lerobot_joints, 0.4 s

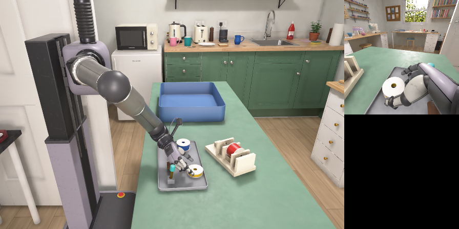R joints 103 59 28 119 16 82 23, 463 -330 34, 74 -4 -67, -6 -100 0, 46, tips 13 0 104, 13 79 105, 5 37 62, -8 34 56. Torso joints 781. Base. Camera 385 -1049 583, 1 90 -43, 100 -2 -1
{"j1.pos": 102.7, "j2.pos": 58.5, "j3.pos": 28.3, "j4.pos": 118.8, "j5.pos": 16.0, "j6.pos": 81.8, "j7.pos": 23.0, "grip.pos": 57, "thumb_x.pos": 13.1, "thumb_y.pos": -0.3, "thumb_z.pos": 104.1, "index_x.pos": 12.8, "index_y.pos": 79.2, "index_z.pos": 105.1, "middle_x.pos": 5.3, "middle_y.pos": 36.6, "middle_z.pos": 62.2, "ring_x.pos": -8.2, "ring_y.pos": 33.9, "ring_z.pos": 55.5, "t1.pos": 781.0, "forward.pos": 0.0, "left.pos": 0.0, "turn_left.pos": 0.0}

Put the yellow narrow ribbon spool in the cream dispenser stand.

{"j1.pos": 99.2, "j2.pos": 56.1, "j3.pos": 29.1, "j4.pos": 115.5, "j5.pos": 15.8, "j6.pos": 80.7, "j7.pos": 25.5, "grip.pos": 41, "thumb_x.pos": 13.1, "thumb_y.pos": 6.7, "thumb_z.pos": 104.1, "index_x.pos": 12.8, "index_y.pos": 67.2, "index_z.pos": 105.1, "middle_x.pos": 5.3, "middle_y.pos": 36.5, "middle_z.pos": 62.6, "ring_x.pos": -8.2, "ring_y.pos": 34.4, "ring_z.pos": 54.9, "t1.pos": 781.1, "forward.pos": -0.1, "left.pos": 0.0, "turn_left.pos": 0.0}
